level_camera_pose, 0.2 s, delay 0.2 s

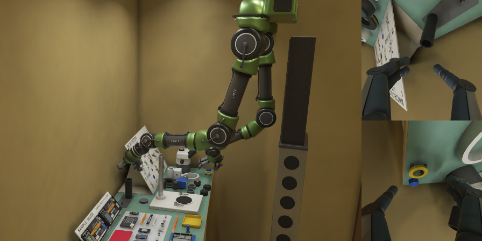R 189 761 1965, -26 74 62, -96 -15 -22, 101, tips 0 -60 146, 12 59 147, -12 59 146. L -245 639 1616, -26 73 64, -84 15 -52, 48, tips 0 33 145, 12 -32 147, -12 -32 146. Base. Camera 1591, 1 23 97, 100 -3 0
R547690741474574562404485478101t500500500i500500500m500500500 L439660654474573564416515448048t500500500i500500500m500500500 B500500500

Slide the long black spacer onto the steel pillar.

R547690741474574562404485478102 L438669655477577560407500463048
